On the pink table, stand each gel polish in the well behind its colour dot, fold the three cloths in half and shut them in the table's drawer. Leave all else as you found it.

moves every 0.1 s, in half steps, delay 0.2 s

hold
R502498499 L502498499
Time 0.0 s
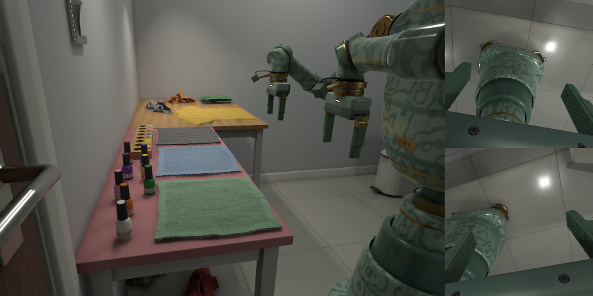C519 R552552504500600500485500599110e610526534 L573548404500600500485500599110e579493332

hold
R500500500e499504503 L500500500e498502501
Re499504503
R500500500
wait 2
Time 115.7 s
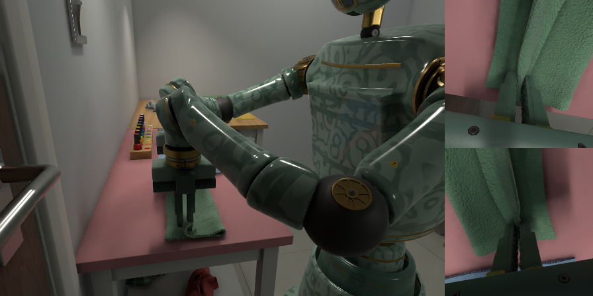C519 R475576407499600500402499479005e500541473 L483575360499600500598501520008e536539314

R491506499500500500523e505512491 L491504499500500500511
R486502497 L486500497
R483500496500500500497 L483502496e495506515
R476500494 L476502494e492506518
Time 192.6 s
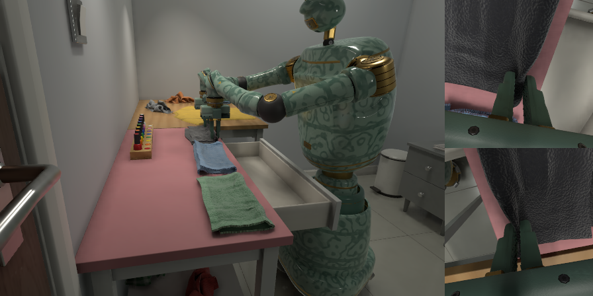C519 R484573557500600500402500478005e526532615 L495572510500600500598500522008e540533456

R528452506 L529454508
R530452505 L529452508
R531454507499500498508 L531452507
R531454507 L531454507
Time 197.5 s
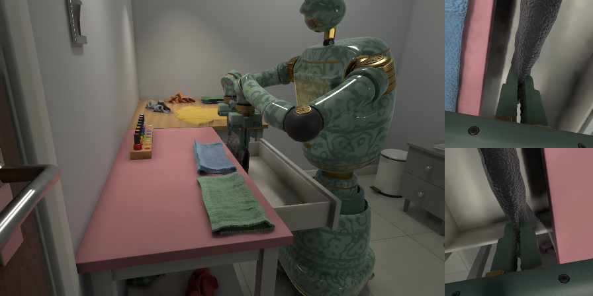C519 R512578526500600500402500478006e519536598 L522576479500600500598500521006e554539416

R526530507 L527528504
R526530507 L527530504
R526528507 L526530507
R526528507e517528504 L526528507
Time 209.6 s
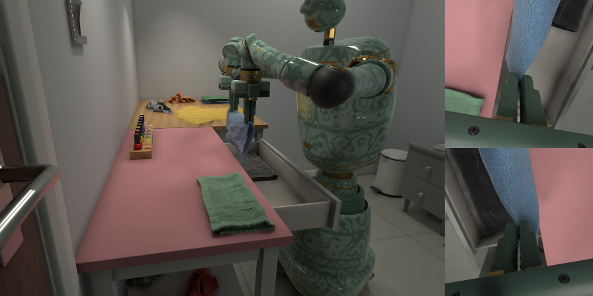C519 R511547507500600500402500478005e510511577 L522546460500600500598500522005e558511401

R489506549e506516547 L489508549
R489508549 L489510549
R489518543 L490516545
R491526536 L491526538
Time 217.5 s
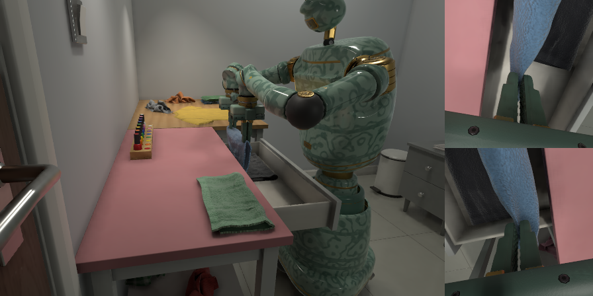C519 R511566524500600500402500478005e516528594 L521566477500600500598500522005e551525413

R455494490 L454494488
R452502489499500503500 L452502489
R453510491e501520480 L455510490e494520517
R455514490e502524478 L457516489
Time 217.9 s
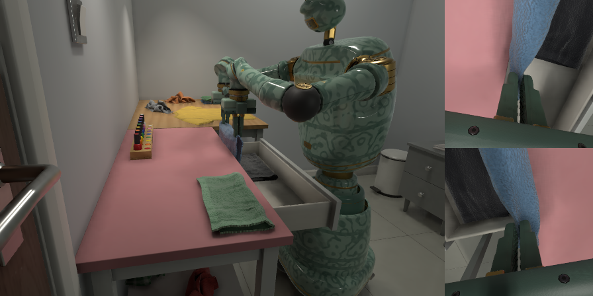C519 R502563522501600500402501478005e514527591 L512562475500600500598500522005e549523415

R455518490 L457518489
R455518490 L457518489
R455518490 L458518491
R455518490 L455518490
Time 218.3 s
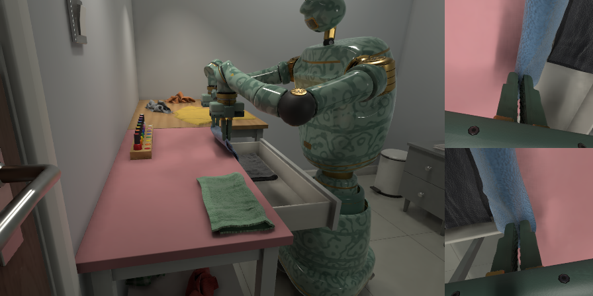C519 R492567520500600500402500478005e515531586 L502566473500600500598500522005e547528420

R455516490 L455518490
R455516490 L455516490
R455516490 L457516489
R455514490e503514464 L455514490
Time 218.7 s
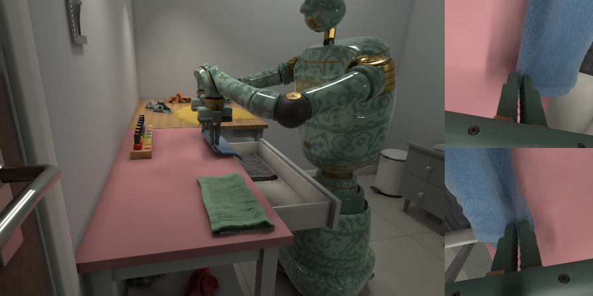C519 R482571517500600500402500478005e515534579 L492570471501600500598499522005e546530425

R455512490 L454512488
R455512490 L455510490
R464508491 L465506492
R476504494 L476504494
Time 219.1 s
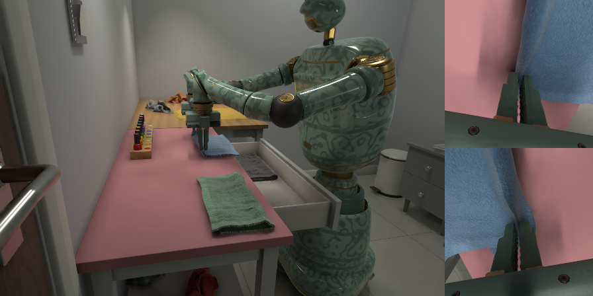C519 R472574515501600500402501478005e515535571 L482573469501600501598499522005e543531432

R488500498 L488500496
R496498500
hold
hold
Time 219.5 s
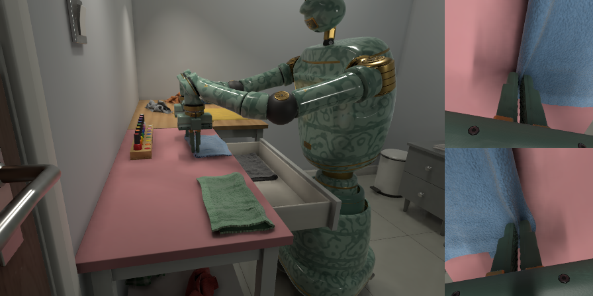C519 R468575514500600500402500478005e515534568 L478574468500600500598500522005e542530435

R496498500500500500517 L496500500500500500517
R488498498500500500531 L488500498500500500531
R481496495 L481496495
R478492494498500501509 L478490494498500501509
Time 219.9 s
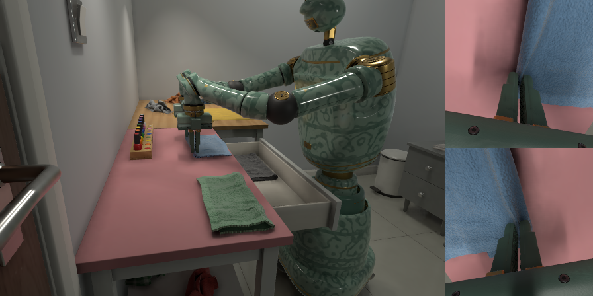C519 R467575514500600500402500478013e515534567 L477574467500600500598500522007e542530435

R486474497 L485474495
R497456499 L496456501
R514452503 L512452504
R526462505 L526462505
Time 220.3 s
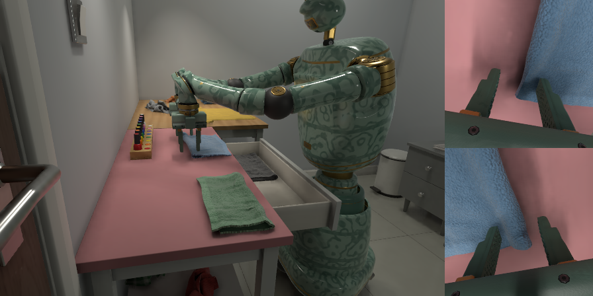C519 R463571513500600499402500478046e514530564 L473571466500600500598500522045e540525439

R521480505 L521480505
R510492503 L510492503
hold
hold
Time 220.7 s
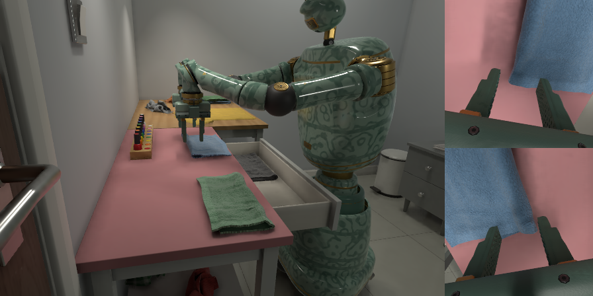C519 R466565514499600499402499478046e513528567 L477564467499600500598501522045e540524435

R502508499 L503508501502500499497
R502518499502500499503 L505518502
R501530502 L505530502
R501536502500500500500 L506534504500500500497
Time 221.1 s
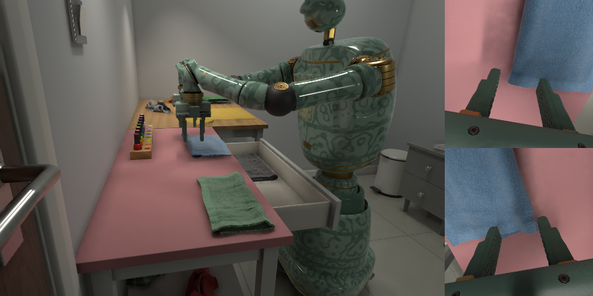C519 R466566514500600500402500478046e513529567 L477565467500600500598500522042e541526435

R500538500 L506538504
R502536499 L505536502
R502530499 L504528500e507524506
R502520499 L503520501
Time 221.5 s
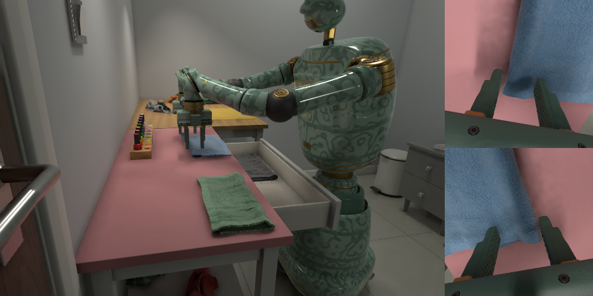C519 R466574514500600500402500478049e515534567 L478573468500600500598500522039e542530435

R502508499
hold
hold
R496500500 L496502500
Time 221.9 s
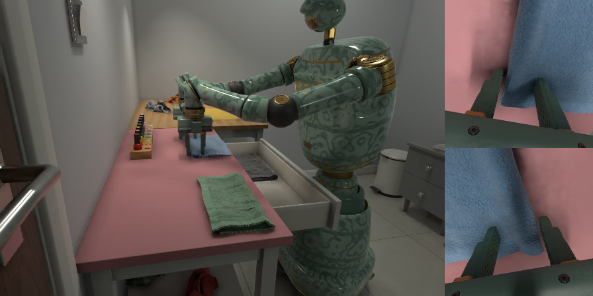C519 R466578514500600500402500478048e515535566 L478577468500600500598500522039e542533436

R488500498 L491500499
R481500497 L488500498
R479500495 L486502497
R481500495 L485500495
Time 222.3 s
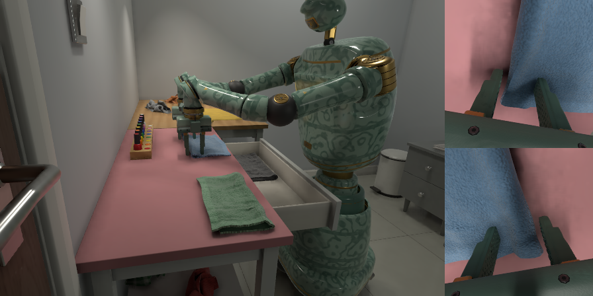C519 R464578514501600500402501478049e515534564 L477577468501600501598499522039e542532438

R486500497 L488500496
R490500497 L492502497
R496500500
hold
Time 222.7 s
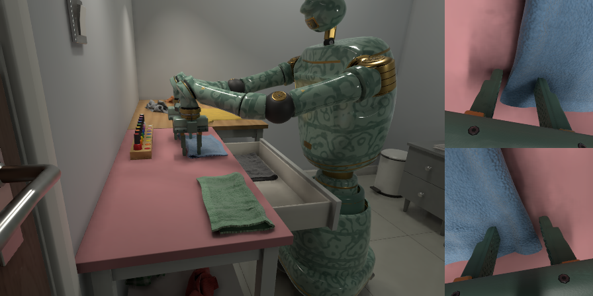C519 R461578513501600500402501478049e515532561 L475577467501600501598499522040e541531440

R500502500501500502497 L499500498499500503497
hold
R500500500498500501497 L499502498498500501497
hold
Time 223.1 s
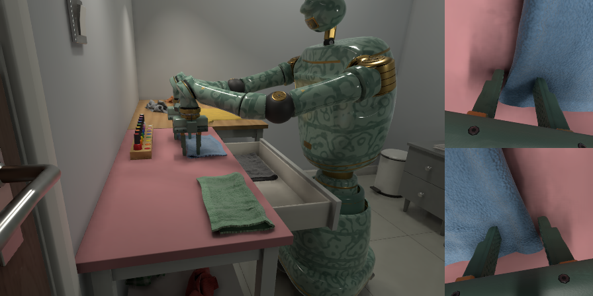C519 R461578513500600501402500478046e515532561 L474576467500600500598500522037e541531440

R498500501500500500497 L499502498500500500497
hold
R500500500501500502497 L499502498500500500497
R500502500
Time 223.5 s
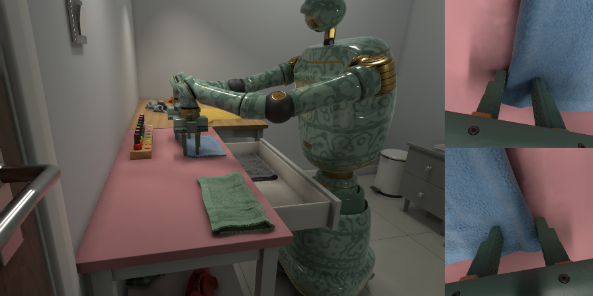C519 R461578513500600500402500478041e515532561 L474577467500600501598499522031e541531440

R500502500500500500497 L499500498499500503497
hold
R500500500500500500497 L499502498500500500497
hold
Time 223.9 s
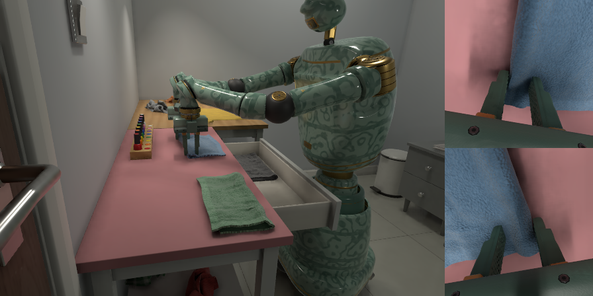C519 R461578513500600500402500478035e515532561 L474576467500600500598500522026e541531440

R500500500500500500497 L500502500498500501497
hold
R500500500499500503497 L500502500500500500497
hold
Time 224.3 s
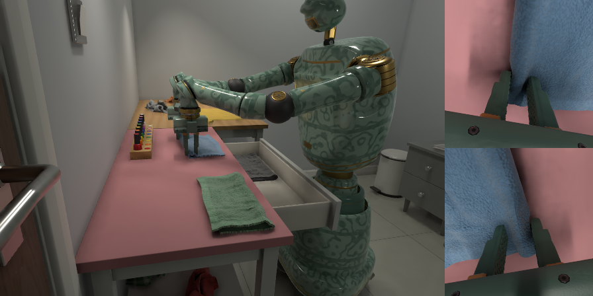C519 R461578513501600500402501478030e515532561 L474577467500600500598500522021e541531440

R498502501500500500497 L497500499501500502497
hold
R499500498500500500497 L499502498500500500497
hold
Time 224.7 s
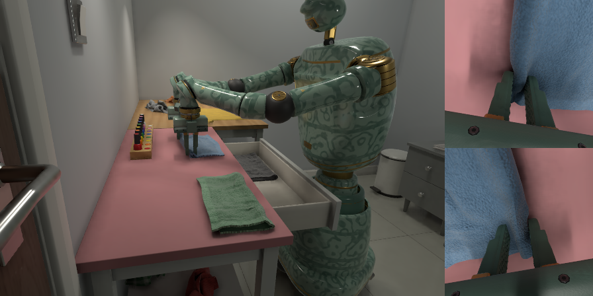C519 R461578513500600500402500478024e515532561 L474576467500600501598500522016e541531440

R500502500500500500497 L500502500498500501497
hold
R500500500500500500497
hold
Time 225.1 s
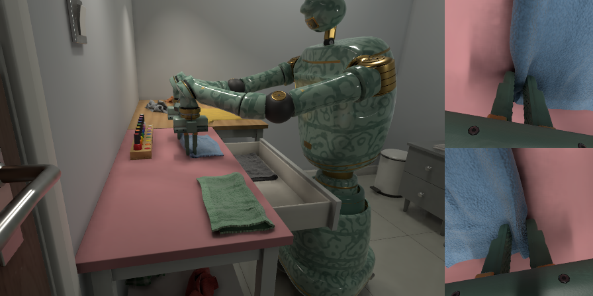C519 R461578513500600500402500478019e515532561 L474577467500600500598500521013e541531440

R500502500500500500497
hold
R500502500500500500497
hold
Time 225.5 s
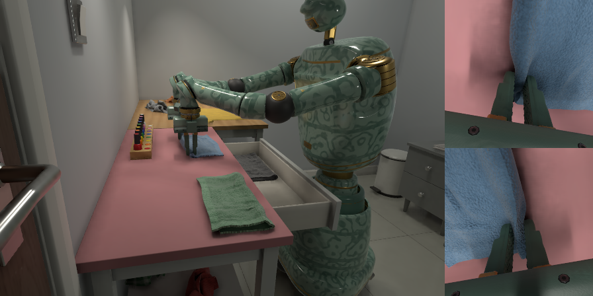C519 R461577513500600500402500478015e515532561 L474577467500600500598500521013e541530440

R500502500500500500497
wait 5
R508492503 L507492502
R517482506 L514480503
R528472506500500500497 L524470506500500500497
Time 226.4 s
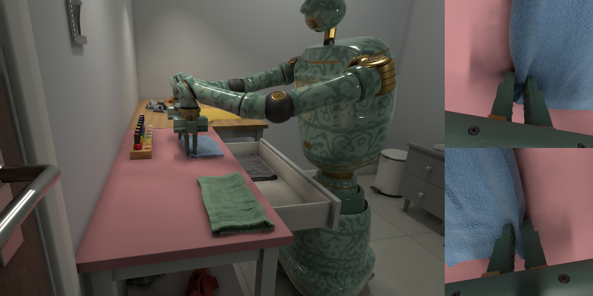C519 R461577513500600500402500478011e515532562 L475576467500600500598500521012e541531440

R535462508 L531460507
R540460510500500500500 L535458508
R540462510 L536460509
R540462510 L538462509
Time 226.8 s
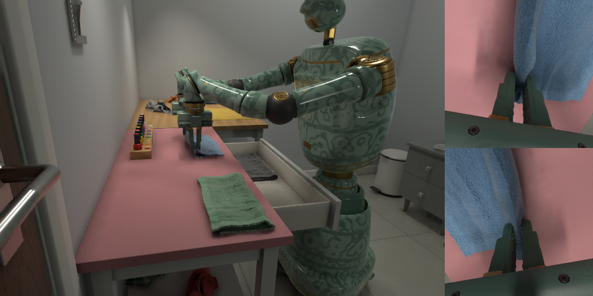C519 R467571514500600500402500478009e514532569 L480570469500600500598500521011e542529433

R540462510e495486530 L537460507502498499500
R540462510 L537460507
R540462508 L538462509
R540460508 L536460509
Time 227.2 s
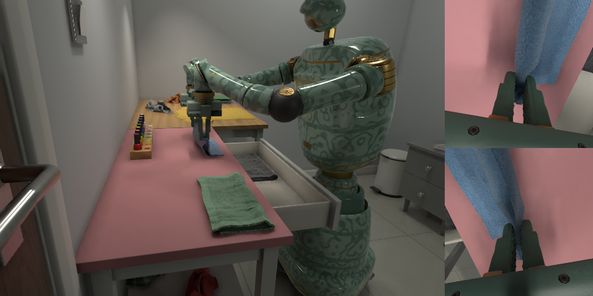C519 R476563516499600500402499478009e513529576 L488562470499600500598501522011e543525427

R540462510 L538460509
R543464511 L540466510
R545468510e497458529 L542472509
R549478511 L548480511
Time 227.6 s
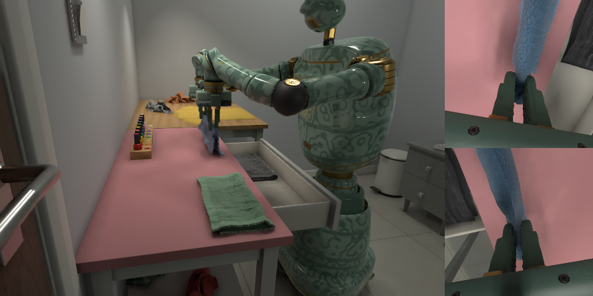C519 R483556518499600500402499478009e512524581 L495555472499600500598501522011e544520423

R552484512 L552486512
R552490512 L552492512
R554494511 L550496512
R553502513 L549506511e507504486
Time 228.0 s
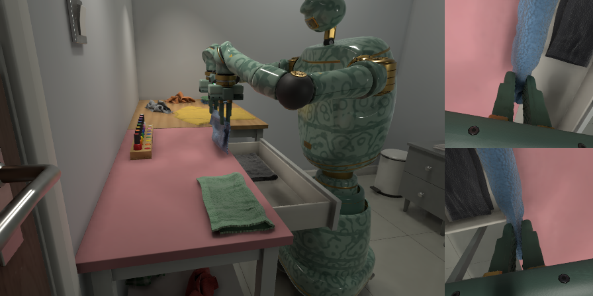C519 R494551520499600500402499478009e512517589 L506550474499600500598501522011e547515417

R548508511 L543514511e507514491
R531526507 L524530507
R512542502 L505542502
R490548497 L488546496
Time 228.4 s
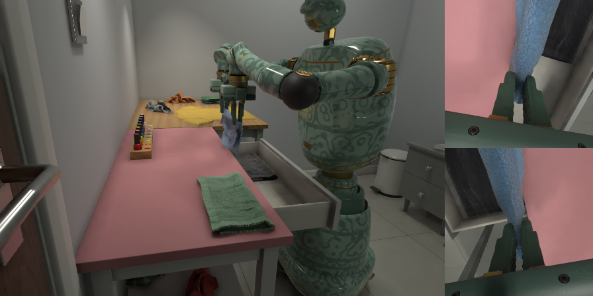C519 R505552523499600499402499478009e513518593 L515552477499600500598501522011e548517415

R476542494502500499500e504542488 L473540491
R465534492 L462530491
R457526489500500500500 L458524491
R452522489 L455522490
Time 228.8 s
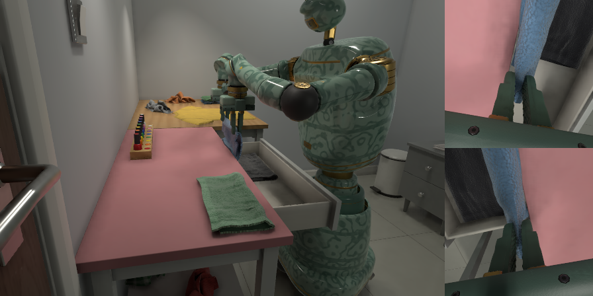C519 R502562522500600500402500478009e514526591 L512562476500600500598500522011e548525416

R452520489 L454522488e495528521
R452520489 L455520490e495528526
R452522489 L455522490
R452522489 L455522490
